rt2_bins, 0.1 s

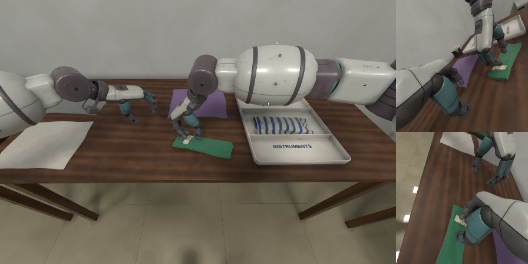R 620 29 865, -16 -28 -95, 42 85 -32, 36, tips 21 31 153, 30 88 155, 6 86 155. L 703 223 897, 13 -16 -98, -63 75 -21, 60, tips 21 -18 153, 30 -98 154, 5 -98 155. Base. Head 0 49. Camera 233 1 1322, 66 0 -75, 0 -100 0

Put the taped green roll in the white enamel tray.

0 128 127 131 131 124 119 167 128 126 129 128 131 129 128 131 128 128 128 128 128 128 128 126 128 128 128 128 128 128 128 128 128 128 128 128 128 128
